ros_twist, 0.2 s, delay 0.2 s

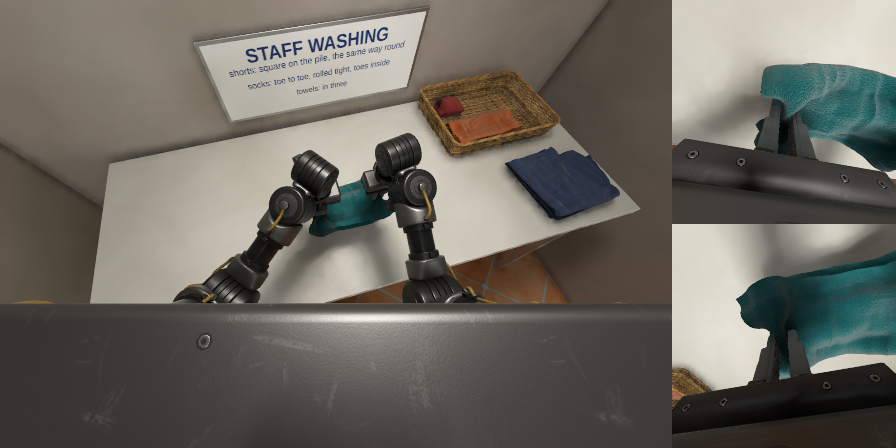R 524 -117 202, 19 5 -98, -28 96 -1, 12. L 475 53 201, 19 5 -98, 27 -96 0, 12. Base. Head 0 63. Camera 116 1 817, 45 0 -89, 0 -100 0

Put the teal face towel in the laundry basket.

right_twist: {linear: {x: 0.000, y: -0.004, z: -0.001}, angular: {x: 0.00, y: 0.00, z: 0.00}}
right_gripper: {position: 0.008}
left_twist: {linear: {x: 0.000, y: 0.000, z: 0.000}, angular: {x: 0.00, y: 0.00, z: 0.00}}
left_gripper: {position: 0.008}
cmd_vel: {linear: {x: 0.026, y: -0.001}, angular: {z: -0.57}}
head: {pan: 0.00, tilt: 0.00}
